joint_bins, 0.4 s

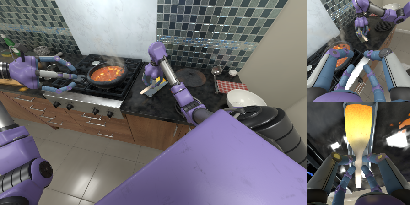R joints 33 25 91 99 -159 -77, 630 -408 58, 12 6 -99, -86 51 -7, 31, tips 0 -26 178, 26 1 178, 1 24 178, -26 -1 178. L joints 50 0 82 120 -140 120, 671 29 288, 2 -86 -50, -87 -26 41, 49, tips 0 35 179, 35 0 179, 0 -34 179, -35 0 179. Camera 84 -45 604, 54 -37 -76, -57 -82 0

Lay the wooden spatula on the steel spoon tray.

124 122 119 102 147 108 21 128 128 128 128 128 128 128 128 128 128 128 128 128 128 128 128 128 128 65 128 128 128 128 128 128 128 128 128 128 128 128
